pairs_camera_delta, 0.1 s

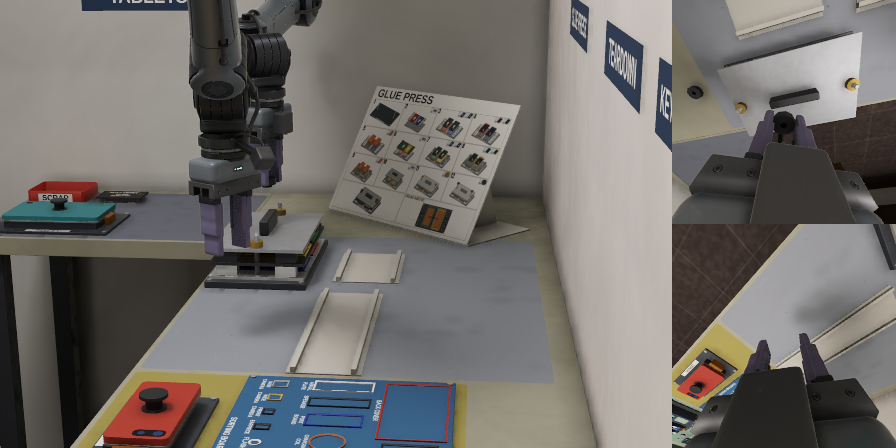R -151 25 1562, 1 97 25, 62 -20 76, 43. L -118 -82 1925, 1 97 25, -51 22 -83, 29. Base. Camera 556, -1 -97 -25

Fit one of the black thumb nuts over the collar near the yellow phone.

R: position x=-1 y=+0 z=+0 rotation rx=+0.1 ry=+0.0 rz=+0.0 | L: position x=-5 y=+4 z=-52 rotation rx=-0.1 ry=-6.3 rz=-1.7 grip=-29 | base forward=+0 left=+0 turn_left=+0.0
